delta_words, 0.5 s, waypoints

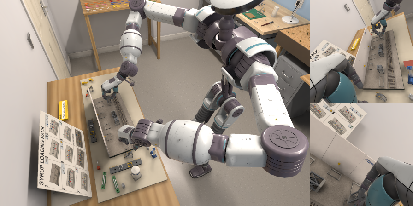R -316 994 968, -23 97 0, -92 -22 -32, 7, tips 22 38 153, 24 75 155, 9 55 81. L -124 875 534, 0 100 0, 81 0 -59, 18, tips 22 -31 153, 23 -85 155, 9 -54 93. Base. Camera 1958, -1 74 68, 100 1 0

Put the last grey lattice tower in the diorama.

R down 10 away 1 close 7t500505499i501495499m500500500 L right 0 open 1t500500500i500500500m500500500 B500500500
